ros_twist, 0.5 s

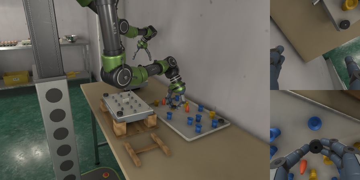R 480 -183 66, -1 4 -100, -41 91 4, 20, tips 0 -18 144, 12 19 146, -12 17 147. L 648 450 193, 0 0 -100, -77 64 1, 126, tips 0 75 145, 12 -74 147, -12 -74 147. Base. Camera -156 -851 535, 46 80 -38, 87 -49 1

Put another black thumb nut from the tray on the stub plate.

right_twist: {linear: {x: -0.117, y: 0.171, z: 0.132}, angular: {x: 0.00, y: -0.01, z: 1.30}}
right_gripper: {position: 0.005}
right_thumb: {thumb_x: 0.000, thumb_y: 0.000, thumb_z: 0.000}
right_index: {index_x: 0.000, index_y: 0.000, index_z: 0.000}
right_middle: {middle_x: 0.000, middle_y: 0.000, middle_z: -0.002}
left_twist: {linear: {x: 0.000, y: 0.000, z: 0.000}, angular: {x: 0.00, y: 0.00, z: 0.00}}
left_gripper: {position: 0.126}
left_thumb: {thumb_x: 0.000, thumb_y: 0.000, thumb_z: 0.000}
left_index: {index_x: 0.000, index_y: 0.000, index_z: 0.000}
left_middle: {middle_x: 0.000, middle_y: 0.000, middle_z: 0.000}
cmd_vel: {linear: {x: 0.000, y: 0.000}, angular: {z: 0.000}}
